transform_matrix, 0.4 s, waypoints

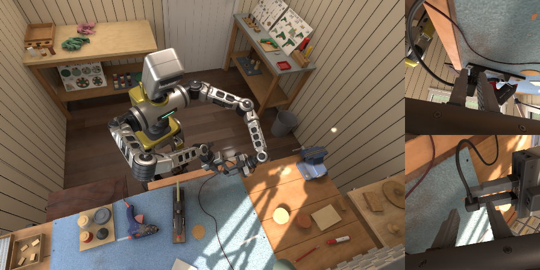R 464 92 1040, 53 41 -75, 38 68 63, 42. L 486 120 1008, -37 -67 -64, 88 -48 0, 16. Base. Camera 680 -348 2030, -38 42 -83, 65 76 9
right matrix: -0.762 0.377 0.527 0.464 0.616 0.675 0.406 0.092 -0.203 0.634 -0.746 1.040; gripper: 0.042
left matrix: 0.306 0.877 -0.372 0.486 0.561 -0.481 -0.674 0.120 -0.769 -0.003 -0.639 1.008; gripper: 0.016
base: 0.000 0.000 0.000

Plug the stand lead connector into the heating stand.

right matrix: -0.765 0.384 0.518 0.474 0.613 0.680 0.402 0.101 -0.198 0.625 -0.755 1.027
left matrix: 0.305 0.877 -0.371 0.486 0.561 -0.481 -0.674 0.120 -0.770 -0.003 -0.638 1.008; gripper: 0.000
